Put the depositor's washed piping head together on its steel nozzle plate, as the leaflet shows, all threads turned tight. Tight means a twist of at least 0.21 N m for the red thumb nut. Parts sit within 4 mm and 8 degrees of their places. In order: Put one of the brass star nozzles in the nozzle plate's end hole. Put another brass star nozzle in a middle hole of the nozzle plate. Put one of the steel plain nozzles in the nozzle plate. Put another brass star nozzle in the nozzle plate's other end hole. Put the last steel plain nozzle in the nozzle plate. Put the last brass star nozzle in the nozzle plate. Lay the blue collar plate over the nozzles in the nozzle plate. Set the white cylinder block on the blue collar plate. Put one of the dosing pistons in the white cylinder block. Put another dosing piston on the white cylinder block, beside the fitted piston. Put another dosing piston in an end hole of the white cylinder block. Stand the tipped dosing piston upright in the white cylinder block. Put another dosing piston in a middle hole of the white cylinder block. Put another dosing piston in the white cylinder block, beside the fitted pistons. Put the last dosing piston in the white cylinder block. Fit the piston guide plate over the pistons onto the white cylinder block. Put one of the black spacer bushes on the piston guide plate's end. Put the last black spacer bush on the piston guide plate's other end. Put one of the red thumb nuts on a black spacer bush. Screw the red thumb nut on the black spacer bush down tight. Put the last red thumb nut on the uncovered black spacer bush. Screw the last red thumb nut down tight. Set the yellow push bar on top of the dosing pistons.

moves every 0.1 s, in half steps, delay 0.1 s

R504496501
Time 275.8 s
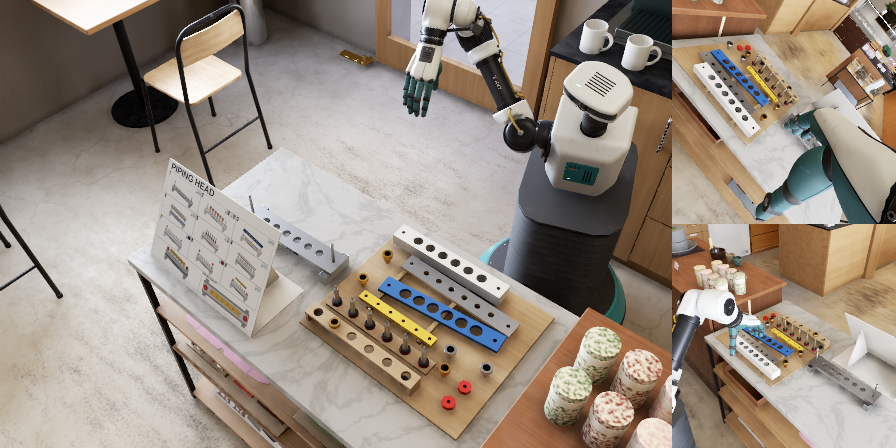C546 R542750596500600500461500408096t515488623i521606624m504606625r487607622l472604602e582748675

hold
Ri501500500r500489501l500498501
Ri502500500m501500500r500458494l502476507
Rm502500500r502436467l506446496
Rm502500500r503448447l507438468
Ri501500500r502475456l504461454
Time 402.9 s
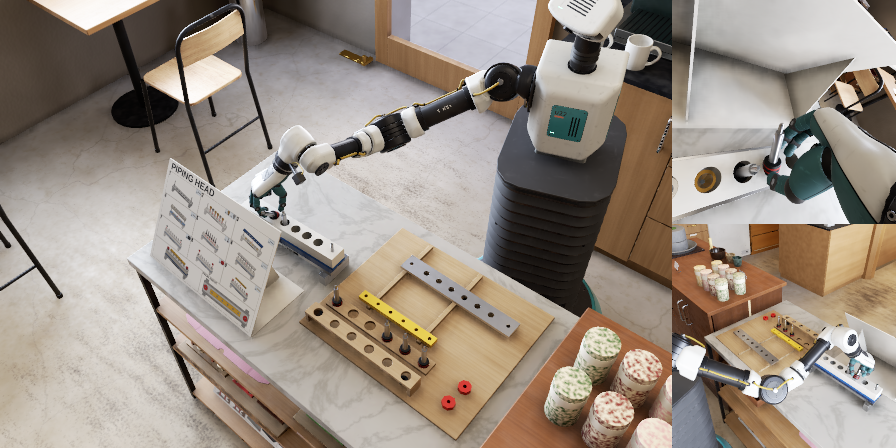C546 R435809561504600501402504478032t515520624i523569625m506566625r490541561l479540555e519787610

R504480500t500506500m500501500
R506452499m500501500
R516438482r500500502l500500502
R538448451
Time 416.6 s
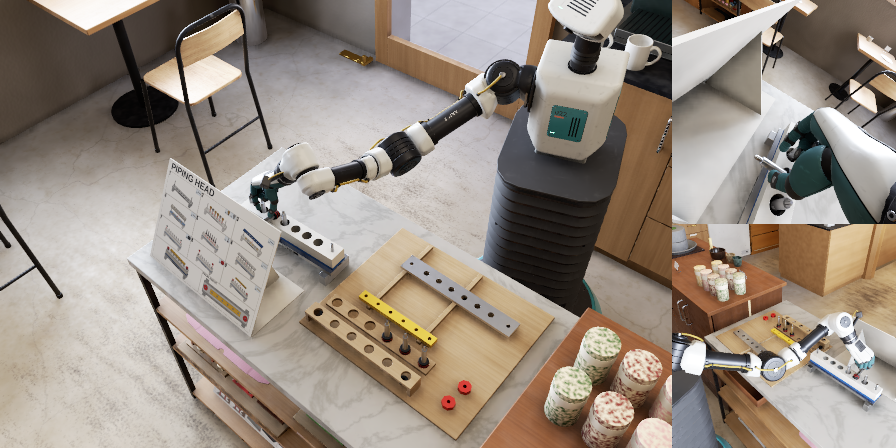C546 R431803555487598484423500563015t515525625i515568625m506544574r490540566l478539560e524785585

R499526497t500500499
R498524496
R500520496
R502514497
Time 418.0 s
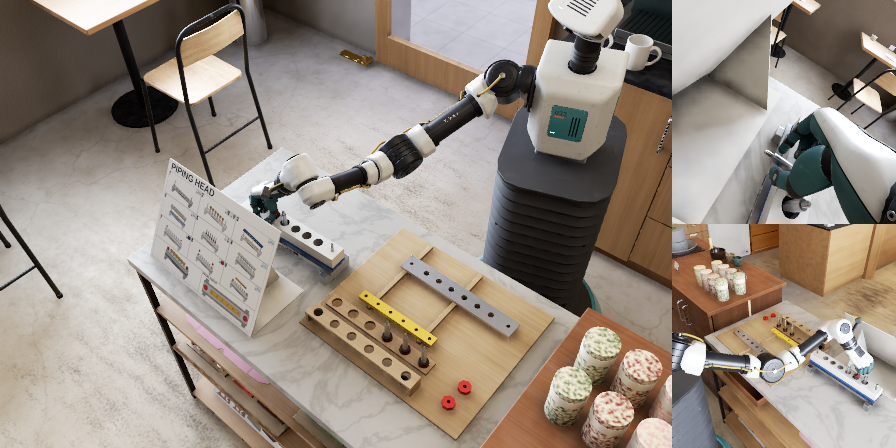C546 R430811554486598483422500563009t515530624i516564625m506544574r490540566l478539560e525787585

Rt500503500i500497500
Rt500503500i500496500
Rt499503500i500496500
Rt499498500i500496500
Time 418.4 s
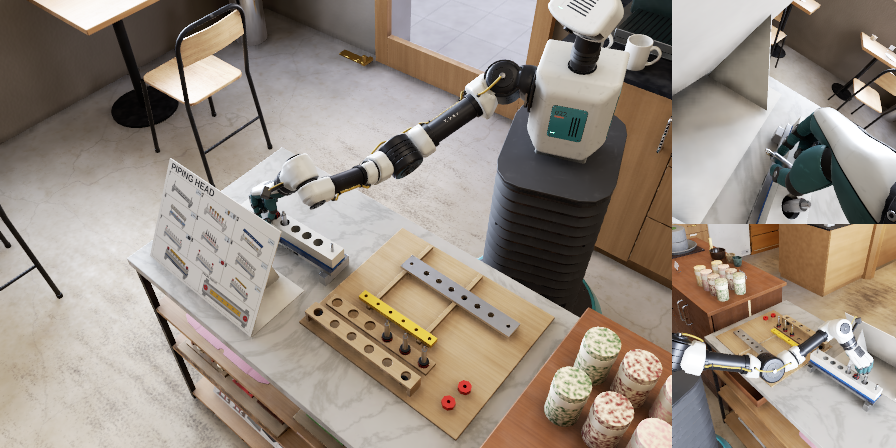C546 R430811554486598483422500563003t516533624i516561625m506544574r490540566l478539560e525787585

Rt499500500i500499500
Rt501505499i501496499m500500499r500500499l501501499
Rt501510497i501492497m500500497r500500497l501501497
hold
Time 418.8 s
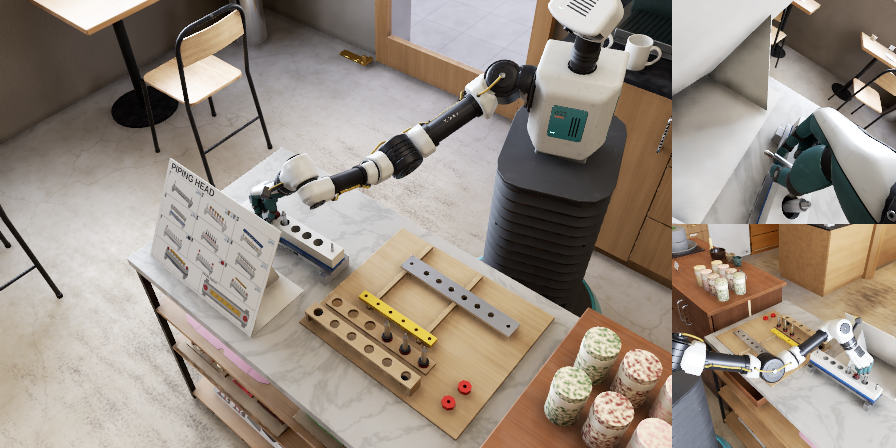C546 R430811554486598483422500563003t515533624i516558625m506544574r490540566l478539560e525787585

Rt500509498i501490497m500500497r500500497l501500497
Rm500500497r500500497l501500498
Rm500500497l500500498
Rm500500497r500500497l500500498
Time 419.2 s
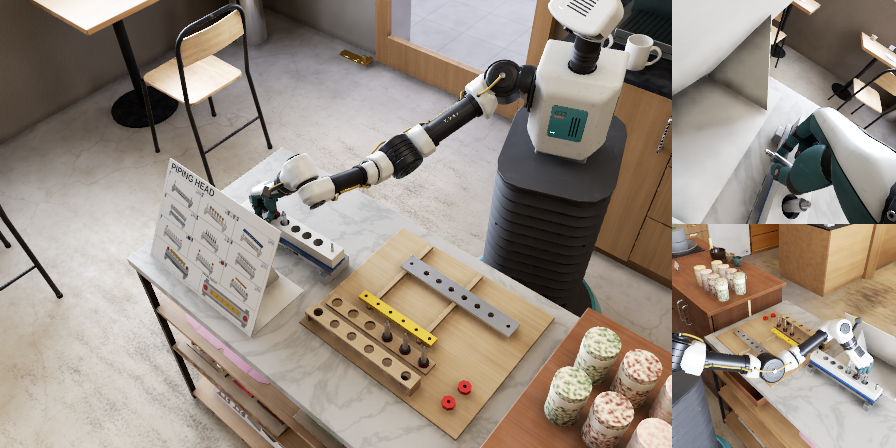C546 R430811554486598483422500563001t515534624i516557625m506544570r490540562l479539556e525787585

hold
Rt501510497m500500497r500501497l500501498
hold
hold
Rm500500497r499501498l500501498
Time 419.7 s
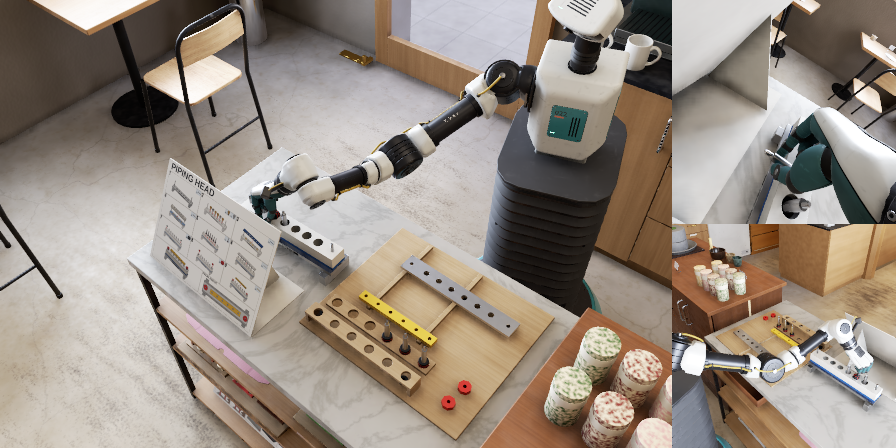C546 R430811554486598483422500563001t515535624i516557625m506544566r490541558l479541553e525787585

hold
hold
R506492506500502500500m500501498r500502499
R506488509500504500500
R508482510
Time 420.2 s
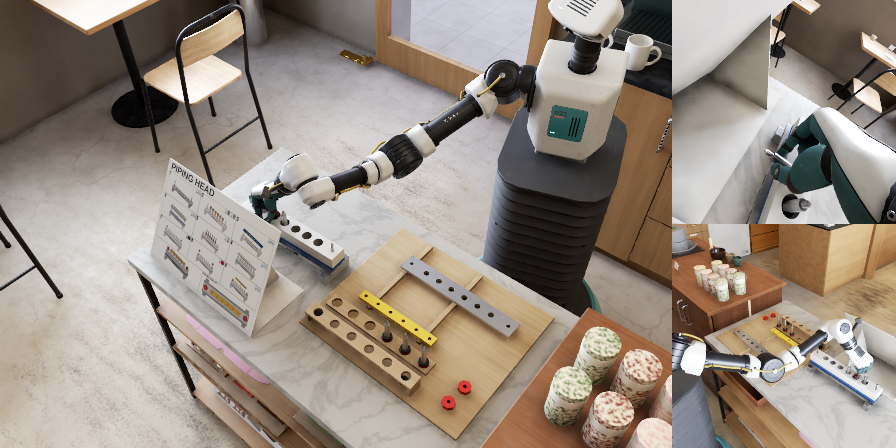C546 R430811554486598483422500563001t515535624i516557625m506545563r490542556l478541551e525787585

R511480512
R513478513
R513480513
R512480515
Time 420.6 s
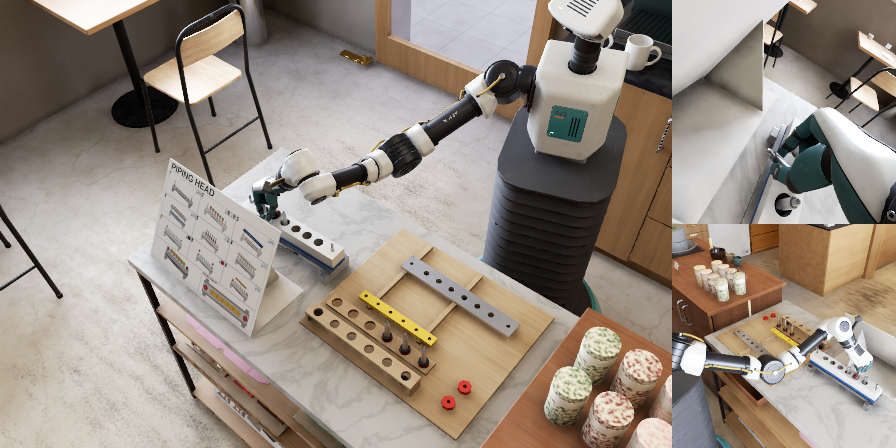C546 R431808556486598483423500564001t516535624i516557625m507545562r490543556l478541551e524787587

R513482513
R513482513
R514484516
R514484516
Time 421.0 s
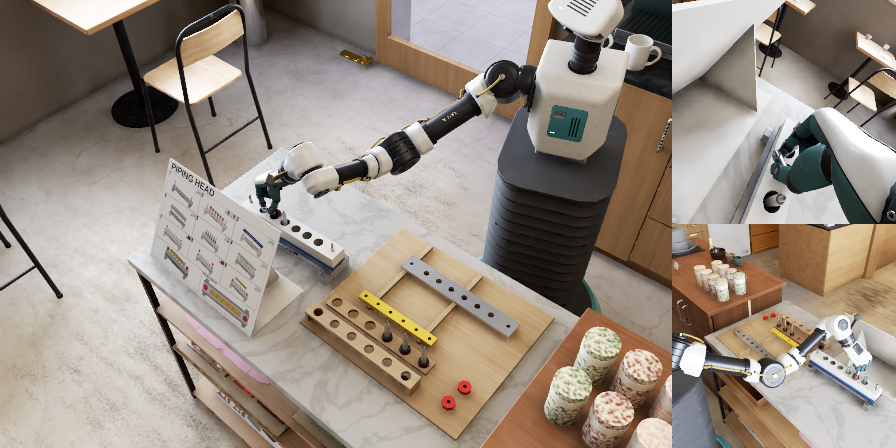C546 R433805558486598484423500564001t516535624i516557625m507545562r490543556l478541551e523788591

R514486516
R515488517
R515490517t500509497i502491497
R515492514
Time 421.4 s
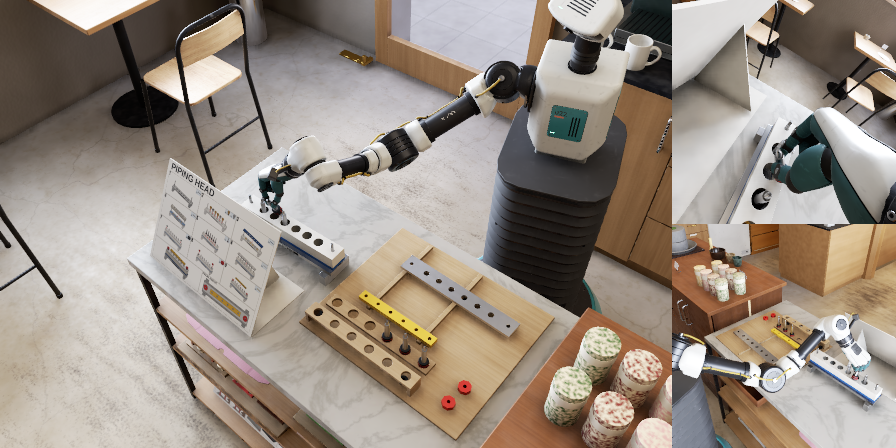C546 R436802562486598484423500564000t515536624i516556625m507545562r490543556l478541551e523790596

R515492514
hold
hold
hold
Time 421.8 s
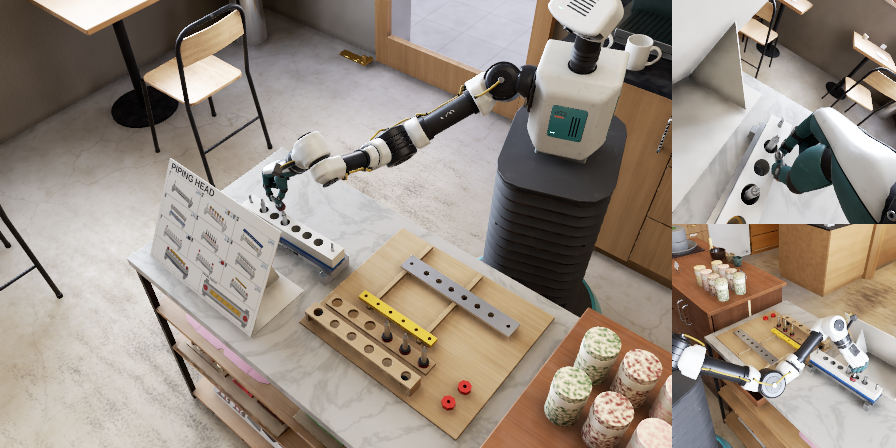C546 R438802564486598484423500564000t515535624i517556625m507545562r490543556l478541551e522790600

hold
R502490497499500502500
R499486494496500502500
R496488491492500505500
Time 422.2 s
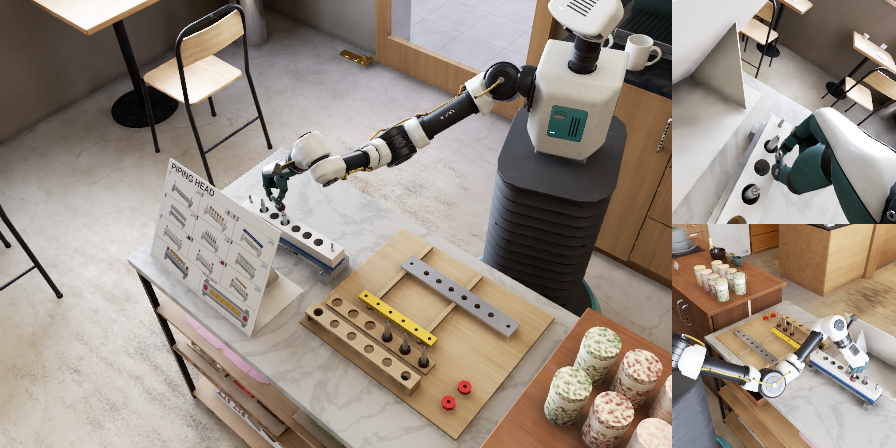C546 R438801564486598483423500564001t514535624i517557626m507545562r490543556l478541551e522790600

R495494492491500506500
R495496492493500507500
R495496492494500506500
R497498493492500505500t503511497i501491497
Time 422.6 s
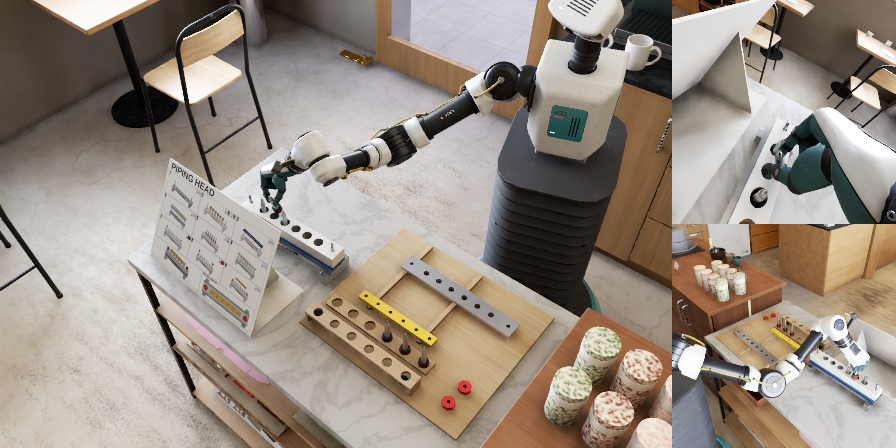C546 R436801561482596479423500564001t514535624i517557626m507545562r490543556l478541551e522790600

R499502494491500506500
R501506498494500506500
R502508501495500504500
R503504502495500504500
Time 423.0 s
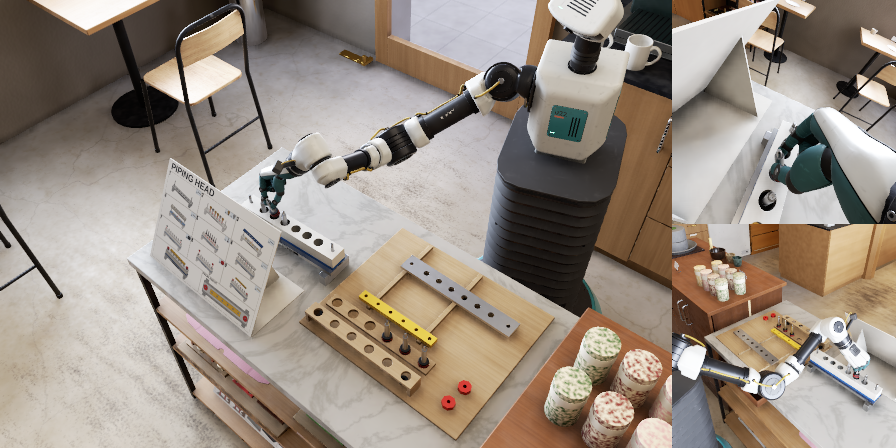C546 R435802560479594474423501564001t515535624i517557626m507545562r490543556l478541551e522791602

R503500502494500506500
R503496499494500506500
R503496499494500506500
R502496501494500506500
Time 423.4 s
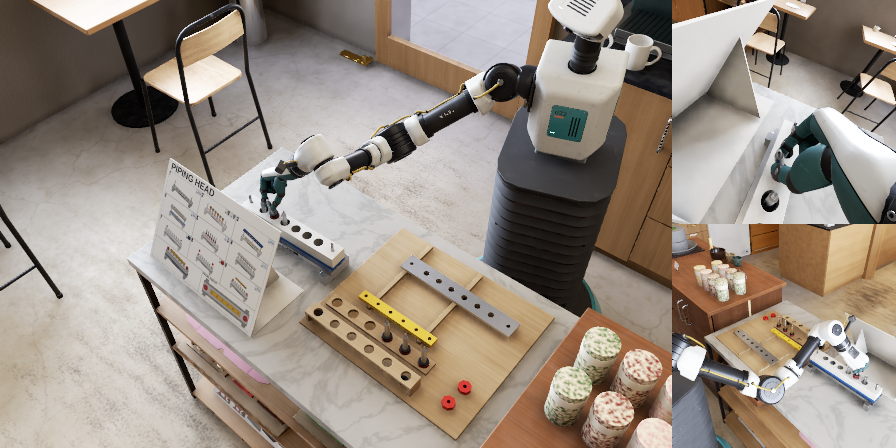C546 R435803560476592470423500564001t515535624i517557626m507545562r490543556l478541551e523792606

R503496502495500504500
R503496502495500504500
R505498503492500505500
R506498506492498505500
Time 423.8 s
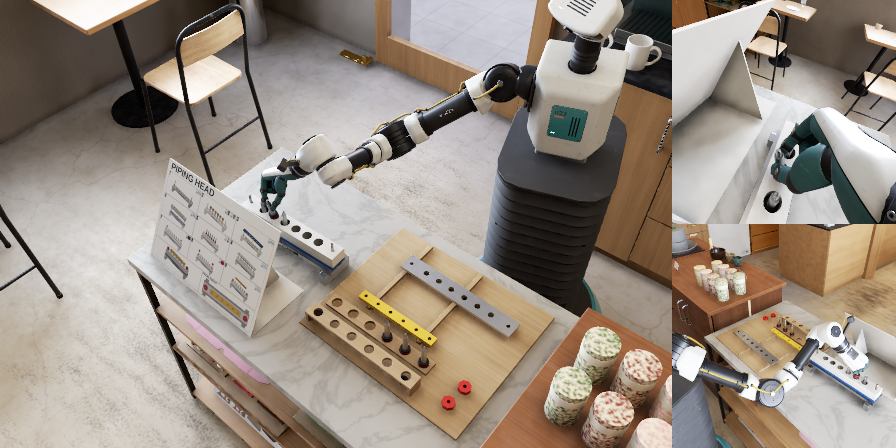C546 R435803560473590467423500564001t515535624i517557626m507545562r490543556l478541551e522793610

R506498506494500506500
R506498506494500506500
R507500504495500504500
R506500506495500504500
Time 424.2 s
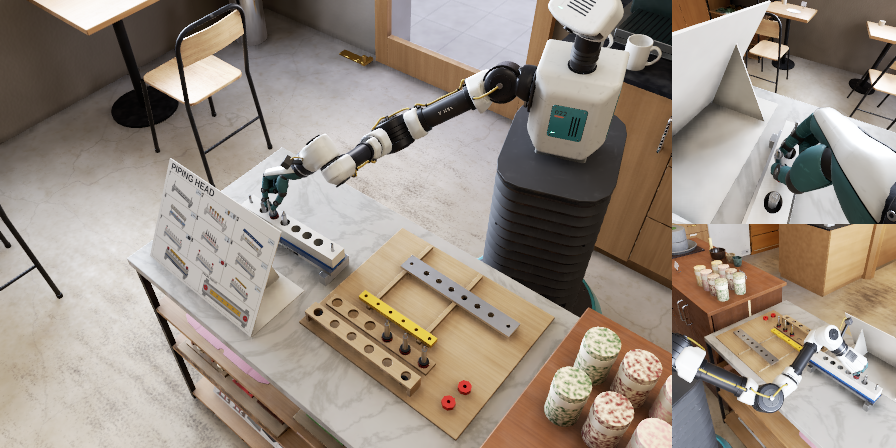C546 R435803560469587462423500564001t515535624i517558626m507545562r490543556l478541551e522792617

R507498504494500506500
R506500506494500506500
R506500506494500506500
R506502506493500503500
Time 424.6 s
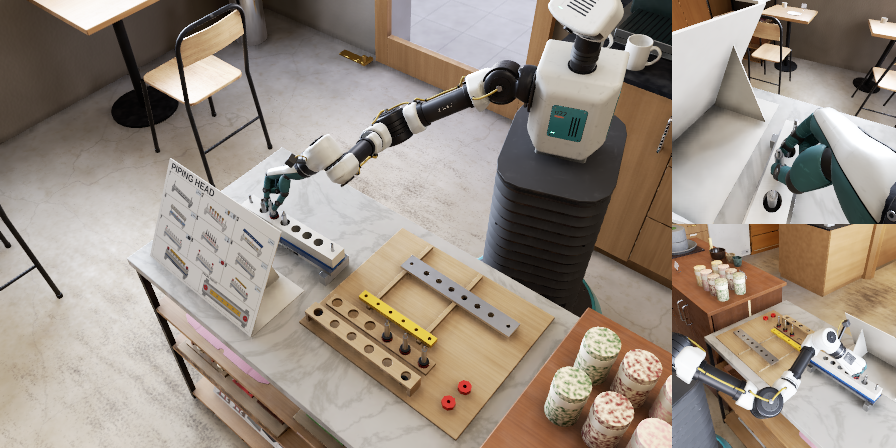C546 R436804561466585459423500564001t515535624i517558626m507545562r490543556l478541551e522791623

R507504504493498503500
R507502504
hold
hold
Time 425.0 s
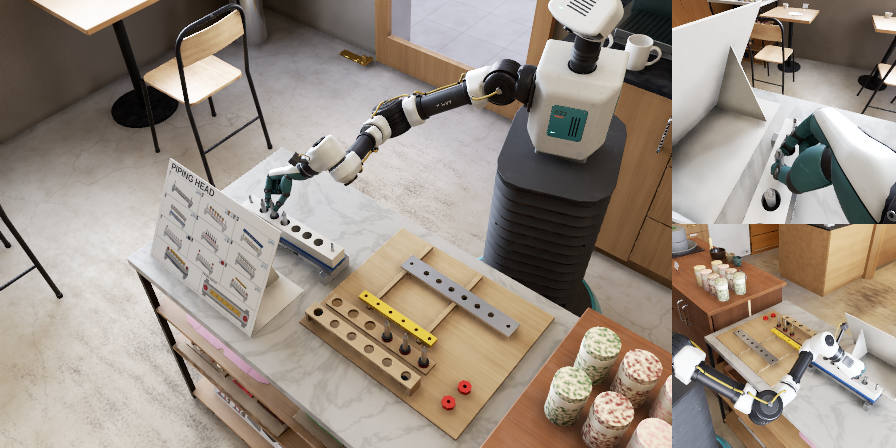C546 R436806562465582456423501563001t515535624i517558626m507545562r490543556l478541551e522788629

hold
R502502501
R502510501
R503514502
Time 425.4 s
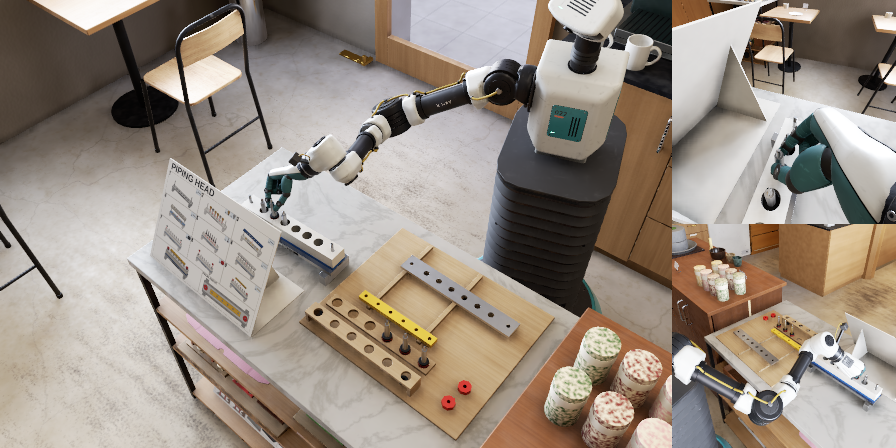C546 R436806562465582456423501563001t515535624i517558626m507545562r490543556l478541551e522788629

R504514500t502508498i501493498
R503508499t501503499i500497499
Rt500499500i500501500
Rt500497500i500503500
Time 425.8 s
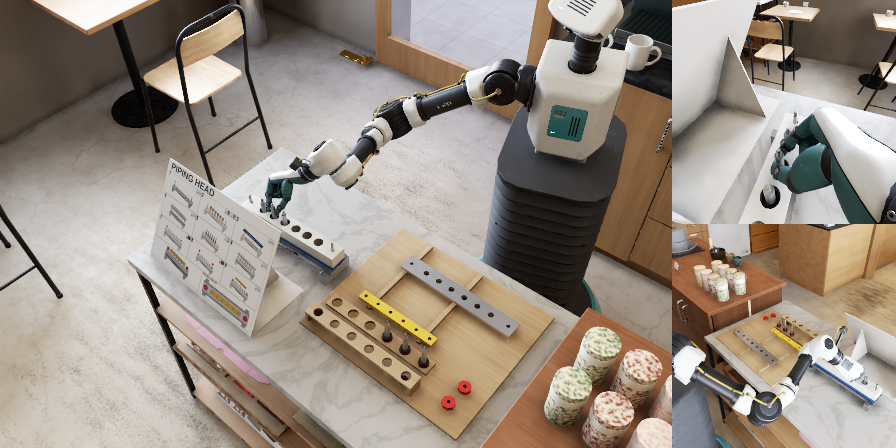C546 R436810562465582456423501563002t515535624i517558626m507545562r490543556l478541551e523790629

Rt500495500i500505500
Rt500494500i499507500m500499505r500498504l500500503
R503496502t500496500i499505500m500499504r500499504l500499503
Rt500499500m500499507r500498507l501498506
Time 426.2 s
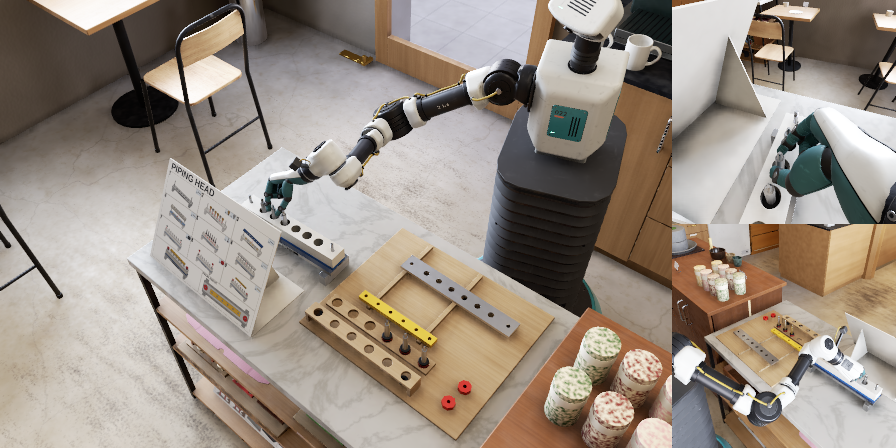C546 R436810562465582456423501563009t515530624i516563626m507545563r490542556l478541551e523790629

Rm500500503l500499503
Ri499499500m500498505r500500504l500500503
Rm500499504r500500502l500500502
Rr500500502
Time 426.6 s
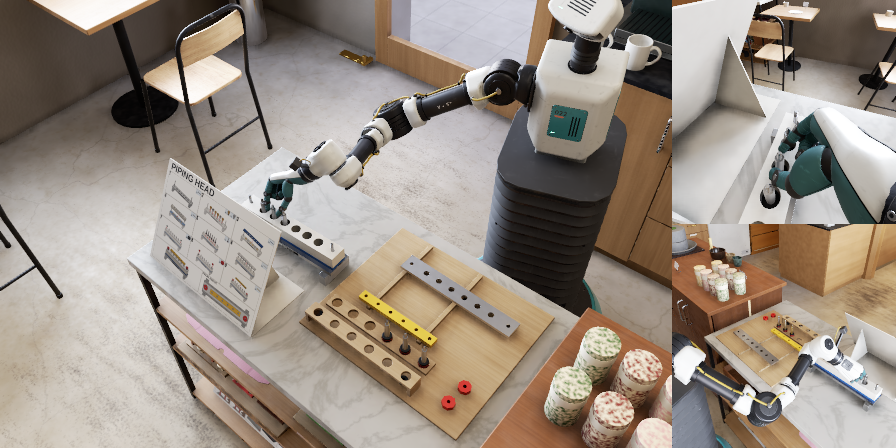C546 R436810562465582456423501563011t515529624i516566626m507544569r490541563l478540557e523790629

Rm500500502
Rt500495500i500505499m500501502r500500502l501500501
Rt500490500i500510499
Ri500510500
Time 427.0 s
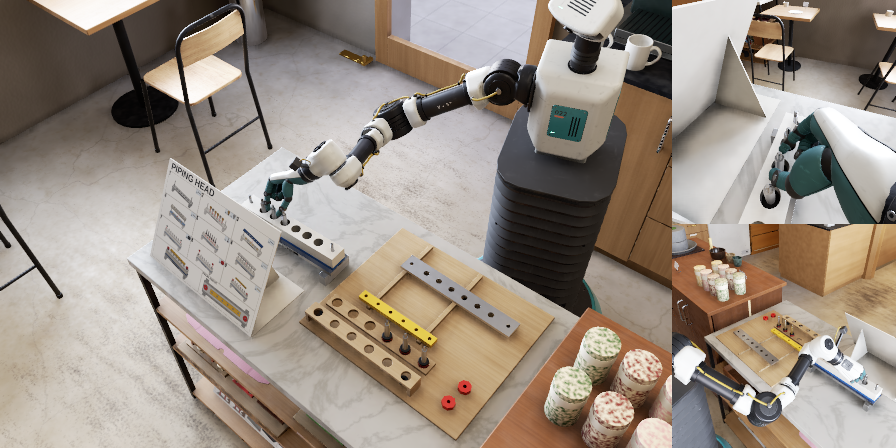C546 R436810562465582456423501563013t515527624i515567625m507543573r490541566l479540559e523790629

Rl500499501
hold
hold
Rt500499500
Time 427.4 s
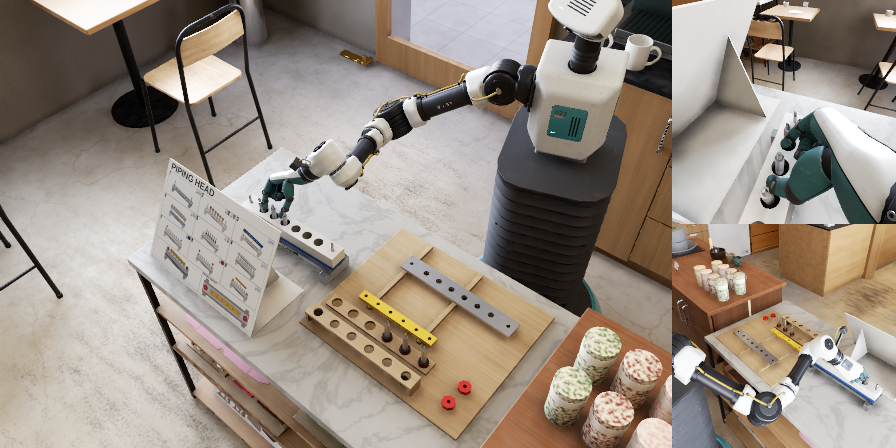C546 R436810562465582456423501563025t515519624i515575626m507544574r490541566l479539560e523790629

hold
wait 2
R502494501
Ri500500499
R504488500
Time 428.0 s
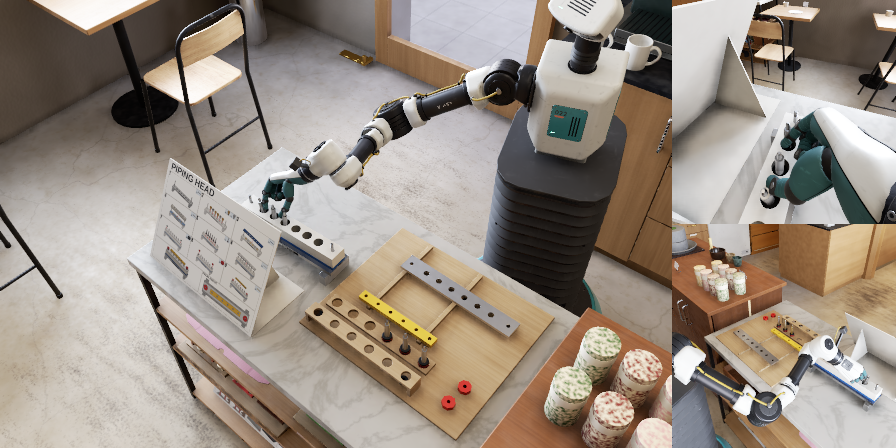C546 R436810562465582456423501563025t515519624i515575626m507544574r490541566l479539560e523790629

R506464499
R509440494502500501500i500501500
R519440481504496500500
R527458469507494500500i500500501
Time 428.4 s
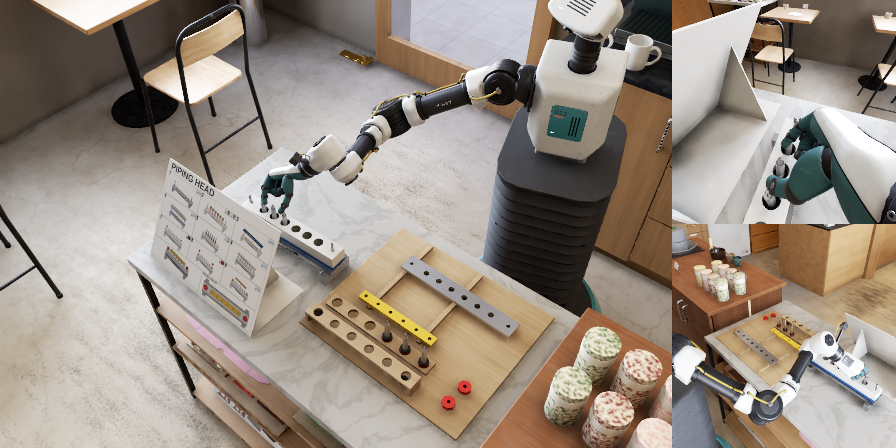C546 R437803561465583456423501563025t515519624i515575625m507544574r490541566l479539560e521788628

R523478475
hold
hold
R501498503500500500500
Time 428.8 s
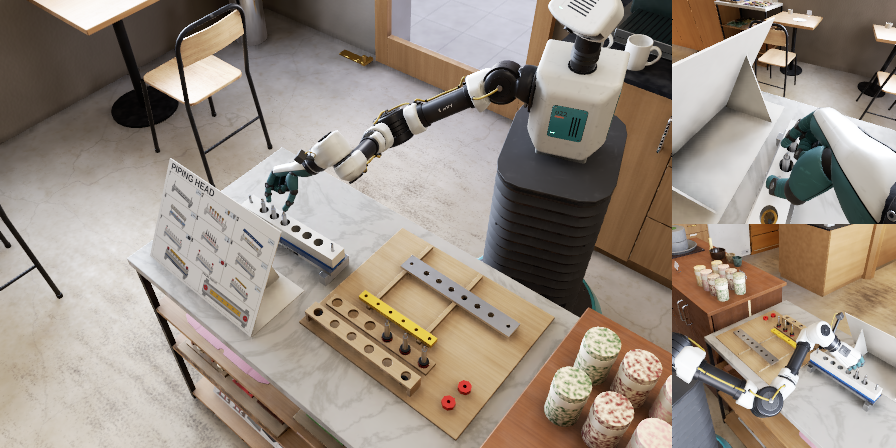C546 R441798556466584458421499561026t515518624i515575626m507544574r490541566l479539560e522791621

hold
hold
hold
hold
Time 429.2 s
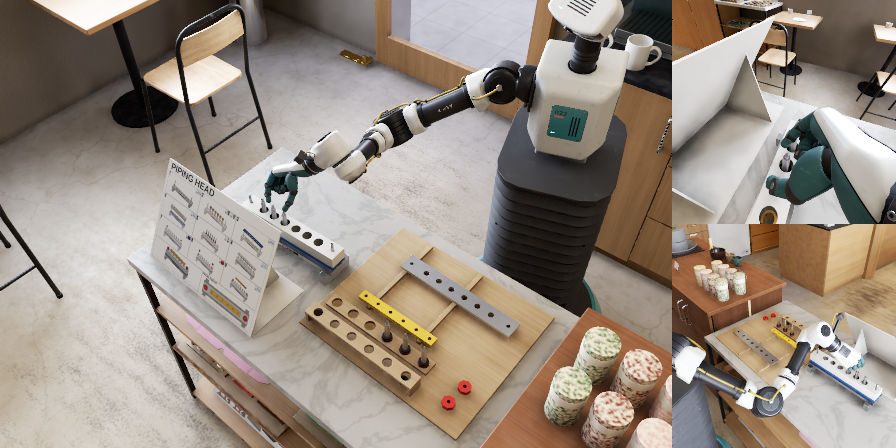C546 R440799557466584458421499561026t515518624i515575626m507544574r490541566l479539560e522791621

Rt500499500i500502500m499500501
Rt500493501i501509501m499501511
Rt500482501i504520501m498513534
Rt500475499i506525499m498543547
Rt500476497i506517498m500558538
